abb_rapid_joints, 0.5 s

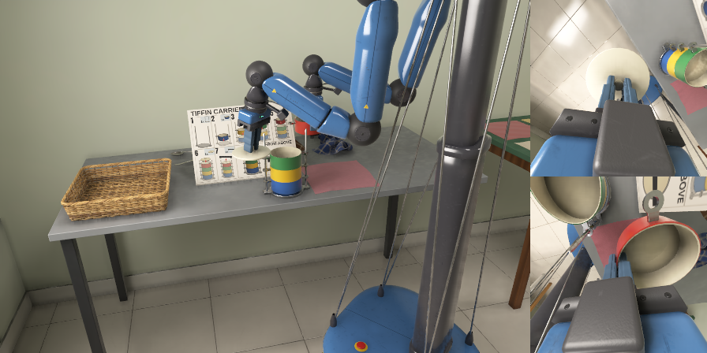R joints -30 7 107 0 -115 -18, 411 -25 222, 0 -1 -100, 74 -67 0, 6. L joints 27 -4 128 5 -113 -23, 390 349 267, 20 0 -98, 2 -100 0, 17. Torso joints 841. Base. Camera -415 1242 715, 59 -69 -42, -77 -63 -4
T_ROB_R: MoveAbsJ [-30.1,6.7,107.4,-0.4,-114.6,-17.6], vmax, fine, tool0;
T_ROB_R: g_MoveTo 6.4;
T_ROB_L: MoveAbsJ [26.6,-4.0,127.8,5.3,-113.1,-22.8], vmax, fine, tool0;
T_ROB_L: g_MoveTo 16.6;
Set_torso [840.9];
Set_base [0.0,0.0,0.0];

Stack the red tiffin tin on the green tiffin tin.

T_ROB_R: MoveAbsJ [-34.4,20.7,92.2,-0.4,-113.2,-14.5], vmax, fine, tool0;
T_ROB_R: g_MoveTo 0.0;
T_ROB_L: MoveAbsJ [26.7,-4.1,127.9,5.4,-113.2,-22.8], vmax, fine, tool0;
T_ROB_L: g_MoveTo 0.0;
